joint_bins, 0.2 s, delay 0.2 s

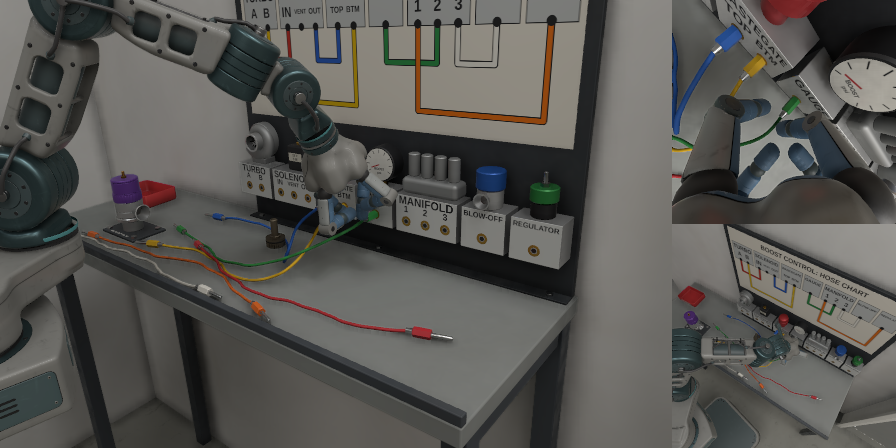R joints -38 75 21 103 -22 30 55, 641 -95 100, 50 3 -87, 22 -97 9, 38, tips 0 -37 160, -1 0 150, 0 20 124, -21 0 124. Torso joints 561. Base. Camera 60 -771 431, 57 74 -36, 78 -63 -5

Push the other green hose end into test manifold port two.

124 131 114 139 114 144 119 55 128 128 128 128 128 128 128 128 128 128 128 128 128 128 128 128
